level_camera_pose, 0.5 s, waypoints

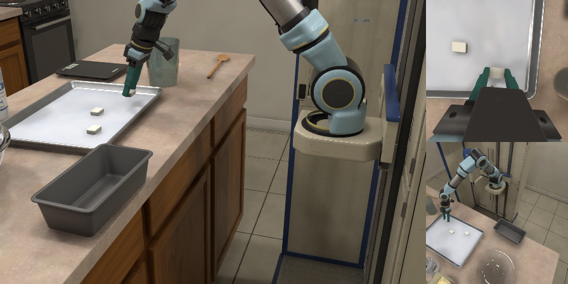R -248 474 1369, -33 94 10, 29 0 96, 35. Camera 522, 0 43 90, 100 0 0
R438618592467594510529500596035

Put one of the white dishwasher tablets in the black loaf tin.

R438606585467594510529500596025
